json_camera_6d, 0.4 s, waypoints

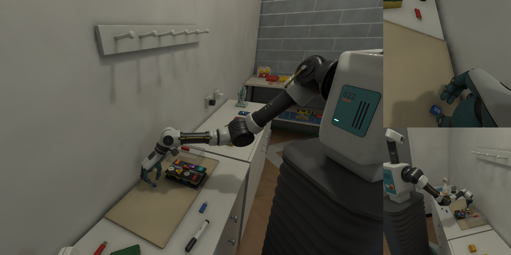R -181 242 912, 3 90 44, -88 23 -42, 22, tips 15 28 124, 23 65 125, 7 65 125, -10 40 66, -21 39 59. Base. Camera 1487, -3 -89 -45
{"arm": {"position": [-0.181, 0.242, 0.912], "rotation": [0.478, 0.379, -0.793, -0.878, 0.234, -0.417], "gripper": 0.022, "thumb": [0.015, 0.028, 0.124], "index": [0.023, 0.065, 0.125], "middle": [0.007, 0.065, 0.125], "ring": [-0.010, 0.040, 0.066], "little": [-0.021, 0.039, 0.059]}, "base": [0.000, 0.000, 0.000]}

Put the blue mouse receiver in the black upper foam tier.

{"arm": {"position": [-0.180, 0.264, 0.922], "rotation": [0.477, 0.380, -0.793, -0.879, 0.234, -0.417], "gripper": 0.025, "thumb": [0.015, 0.028, 0.124], "index": [0.023, 0.067, 0.125], "middle": [0.007, 0.066, 0.125], "ring": [-0.010, 0.039, 0.066], "little": [-0.021, 0.039, 0.058]}, "base": [0.000, 0.000, 0.000]}
